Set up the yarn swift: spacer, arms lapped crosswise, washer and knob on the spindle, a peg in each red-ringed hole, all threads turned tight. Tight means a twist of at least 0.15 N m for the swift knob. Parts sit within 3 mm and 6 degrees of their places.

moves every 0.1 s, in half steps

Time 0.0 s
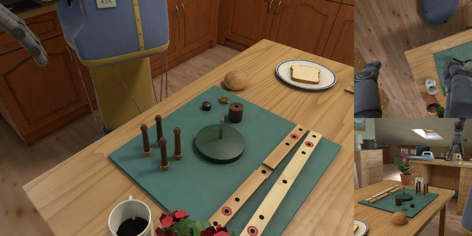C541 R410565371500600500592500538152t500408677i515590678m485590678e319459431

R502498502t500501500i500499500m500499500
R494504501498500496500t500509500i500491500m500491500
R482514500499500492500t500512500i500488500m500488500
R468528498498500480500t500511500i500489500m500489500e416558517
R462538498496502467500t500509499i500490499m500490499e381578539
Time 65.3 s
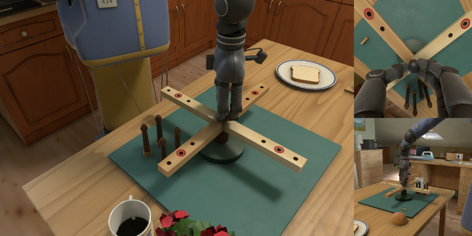C541 R528611387501600500504500400019t500479676i515520678m485520678e437460413

R502500502500544500500e485534458
R502500502502582500500
R502500500502600500500
R502498502500602500500
R502498502500604500500
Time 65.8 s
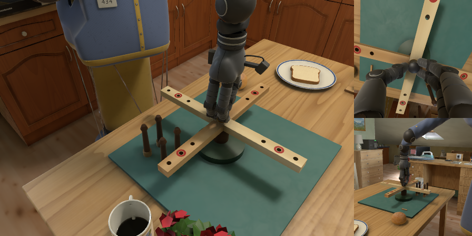C541 R529611387500600500438500421019t500479676i515519677m485520678e431469402

R502500500502604500500
R502500500502602500500
R502498500500602502500
R500498502500602502500e495538471
R500500502500602500500
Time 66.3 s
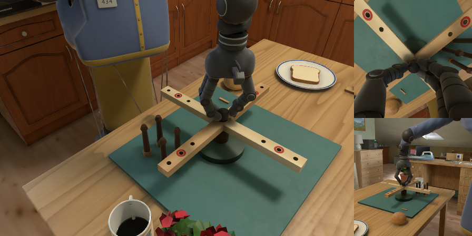C541 R529611387500600500400500508019t500478677i515519677m485520678e427480392

R500500500500600500500e491536473
R500500500500598500500
R500498502500592500500
R500500502500588500500e496528481
R498500500500588500500e499514492
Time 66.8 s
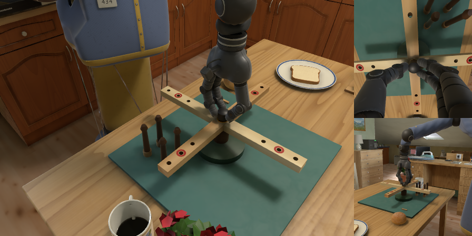C541 R529611386500600500445501583019t500479676i515519677m485520678e425488386

R498498502500592500500
R498498502502596500500e496532481
R498500500502598500500
R498500502500598500500
R498498502500598500500e498532484
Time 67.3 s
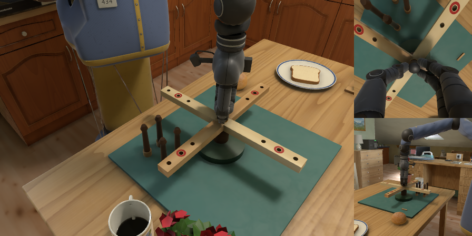C541 R528611386501600500532500595019t500479676i515520678m485520678e423495381

R498500502500598502500
R498500502500598502500
R498500502500596500500e498530486
R498500502500596500500
R500498504500598500500
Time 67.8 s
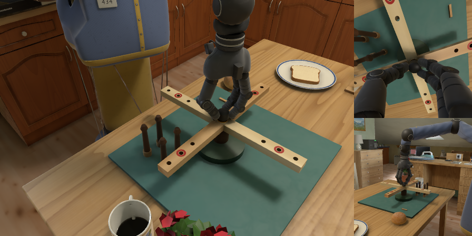C541 R528611386500600500595500532019t500480676i515520678m485521678e422503378

R500500502500598500500m500487496e501528488
R500500502500598502500
R500500502500594502500e504510496
R500500502500588500500
R500500502500566500500e500512496
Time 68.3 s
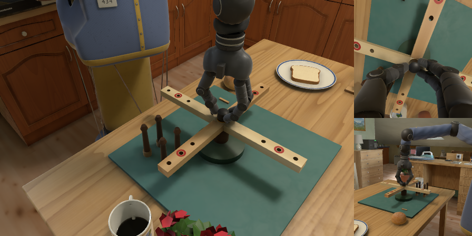C541 R528611387500600500584499445018t500480676i515520678m485520678e422508375

R498500500500532500500
hold
R498500500500500502500
hold
hold
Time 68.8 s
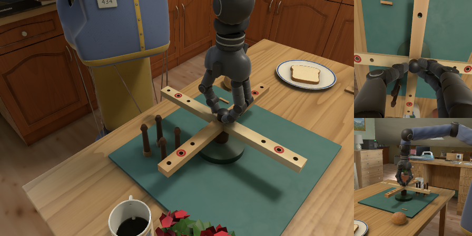C541 R528611387500600500575500434018t500479676i515520678m485520678e422508375

R498500500500496500500t500507497i500494498m500494498e502492504
R498500500500492500500t500501500i500499500m500499500e503476510
R498500500500480502500t500499500i500501500m500502500e505476511
R498500500500462502500t500497500i500503500m500503500
R500500500500436500500t500497500i500503500m500504500
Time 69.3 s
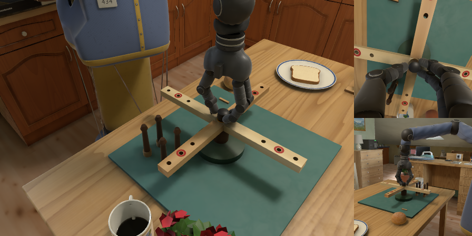C541 R528611387500600500584500446023t500477677i515523678m485522678e422503377

R500498500500414500500t500497500m500503500
R500498500498406500500
R504496502498404500500e505476513
R504496502500406500500i500499499
R502498500500406500500e505474513
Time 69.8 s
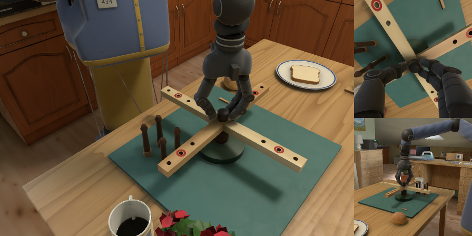C541 R528611386500600500596500529028t500475677i515525678m485525678e423498380

R502498498500406500500i500499500
R504496500498404500500t500499500
R504498502498402500500e508472519
R504496502500400500500
R502498504500400500500e510472519
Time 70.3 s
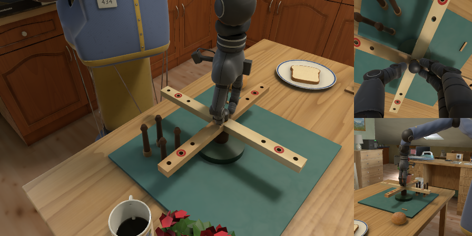C541 R528611386500600500534500594029t500474677i515525678m485525678e425489385

R502498502500402500500
R504498502500402500500e512470521
R504498502498400498500
R504498504498400500500i500501500
R502498504500402500500e515470528
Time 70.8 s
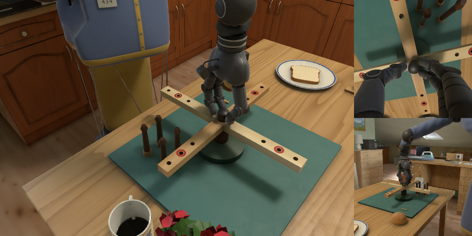C541 R529611386500600500443500582029t500474677i515525678m485525678e428480392

R504498504500402500500
R504496504498400500500
R502496504498398500500
R500498504500396500500e517468530
R501498506500396500500
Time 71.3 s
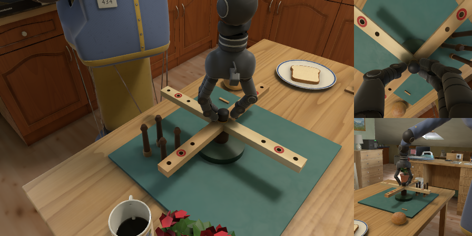C541 R529611386500600500400500500029t500474677i515525678m485525678e432471401

R501498506500396500500
R500498504500396500500e518472536
R500498504500398500500
R500496504498398500500
R500498504500396500500
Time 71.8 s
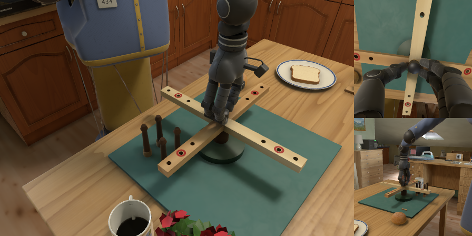C541 R529611387500600499445499417029t500474677i515525678m485525678e437462412

R498498502500396500500e524476539
R500498502500396500500
R500498502500400500500
R500498502500436500500
hold
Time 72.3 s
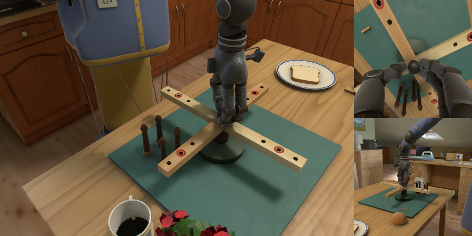C541 R528611387500600500528500404029t500474677i515525678m485525678e443456422

hold
hold
R502498504500500500500t500504500i500497500m500496500
Rt500505500i500495500m500495500
Rt500505500m500495500
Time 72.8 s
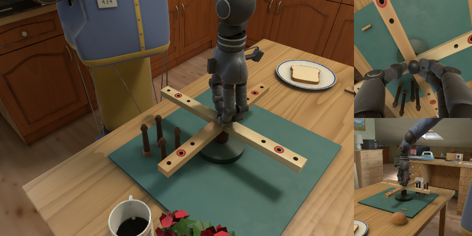C541 R528611387500600500529500404024t500476677i515523678m485523678e443456422

Rt500505500i500495500m500499500
Rt500500499i500495500
Rt500503499i500499500m500497499
Rt500508497i500495498m500492498
Rt500512496i500493497m500490497
R500498502500504500500
R502496502500540500500e483518468
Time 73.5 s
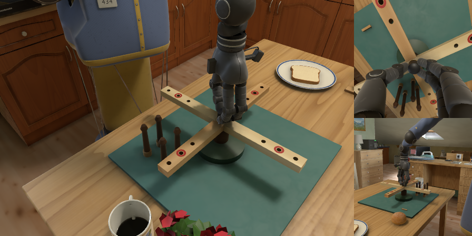C541 R528611387500600500524500403019t500479677i515520678m485521678e443456422

R502496502500582500500
R502498502500600500500t500511496i500493497m500490497
R502496502500604500500t500513495i500491497m500489496
R502496502500604500500t500515495i500490497m500488496
R502496502500604500500e483534458
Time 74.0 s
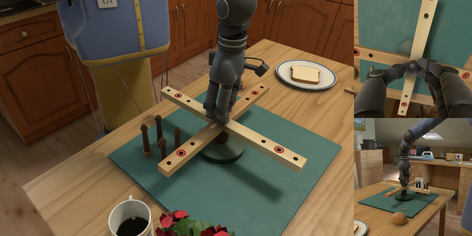C541 R529612387500600500435500424019t500479677i515520678m485521678e435464409

R502496502500606500500t500515494
R502496502500606500500i500490496e486536460
R502496502500602500500
R500496502500600500500
R500496502500600500500e488538466
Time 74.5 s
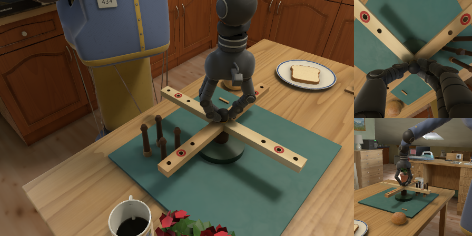C541 R529612386500600500401500512018t500479677i515519678m485520678e430473398

R500496502502600500500
R500496502500600500500e489536469
R500496502500600500500
R500496502500600500500e493536473
R500496502500598500500
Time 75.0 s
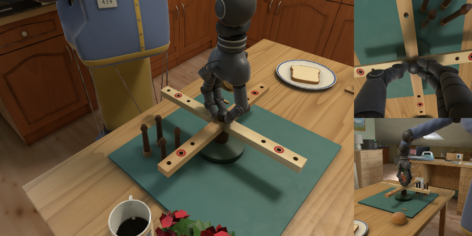C541 R529612386500600500452500588018t500479677i515519678m485520678e427482390

R500496502500598500500
R500496502500600500500e493536475
R500496502500600500500
R500496502500598500500e496534479
R500496502502596500500
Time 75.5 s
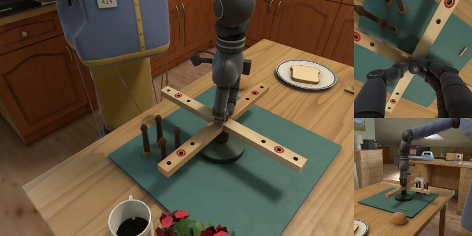C541 R528612386500600500542500591018t500480676i515520678m485521678e424491384

R500496502500596500500e496532481
R500498502500596500500
R500498502500596502500e500530486
R500496502500596502500
R500496502500594500500e498528486
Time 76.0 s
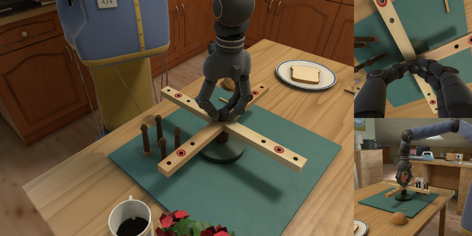C541 R528612387500600500598500522018t500480676i515520678m485521678e423500379

R500498502500594500500
R500498502500596500500
R500496502500596500500e501526490
R500496502500594502500
R500498502500588502500
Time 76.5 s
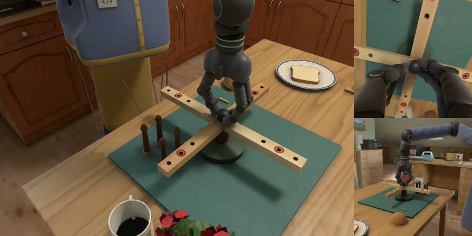C541 R528612387500600500578500438018t500480676i515520678m485521678e422507376

R498498500500556500500
hold
hold
R498496500500500502500
hold
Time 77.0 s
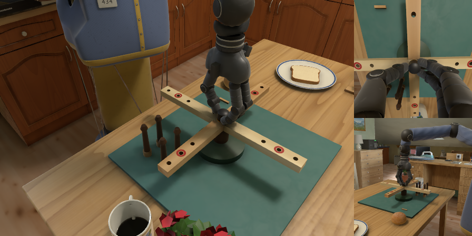C541 R528612387500600500566500425018t500480676i515520678m485521678e422509375

Rt500510496i500492497m500490496e502494502
R498496500500498500500t500504499i500497499m500497499e501486506
R498496500500492500500t500499500i500501500m500501500e501476510
R498496500500478500500t500498500i500502500m500502500e503476510
R498498500500462500500t500497500i500503500m500503500
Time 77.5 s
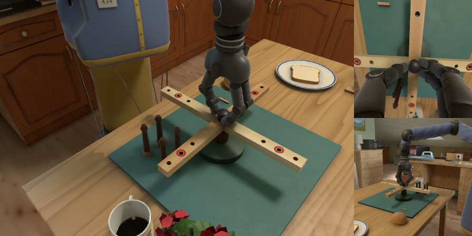C541 R528612387500600500574500433023t500477677i515523678m485522678e422505377

R498498500498436500500t500497500i500502500m500503500
R500498500498412500500i500502500m500503500
R502498502500404502500i500501499
R502498502500404502500i500500499e507476513
R502498500498404500500
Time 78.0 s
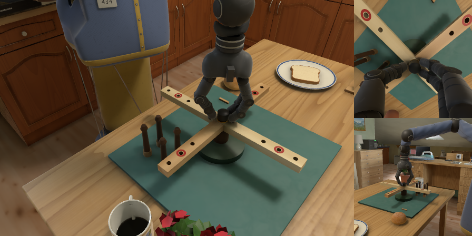C541 R528612386500600500600500510028t500475677i515525677m485526678e423499379

R502496500500404500500t500499500e502472514
R502496500500404500500i500500501
R504496500500404500500
R502500500500402500500m500499500e508472517
R502498502498404500500
